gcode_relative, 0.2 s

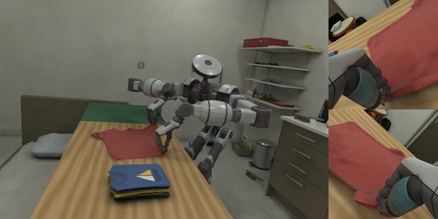R 647 -77 98, -4 2 -100, 94 -34 -4, 0, tips 20 48 154, 30 62 155, 4 59 153. L 836 195 48, -8 4 -100, -90 43 9, 0, tips 22 -46 154, 31 -63 155, 7 -59 154. Base. Camera 1770 971 551, -74 -64 -22, -67 74 11

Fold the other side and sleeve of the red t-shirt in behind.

T1 G91 G1 X20.7 Y-10.5 Z14.7 A0.3 B1.8 C-1.7 S0.0
T2 G91 G1 X7.0 Y-3.2 Z4.5 A0.9 B1.7 C0.0 S0.0
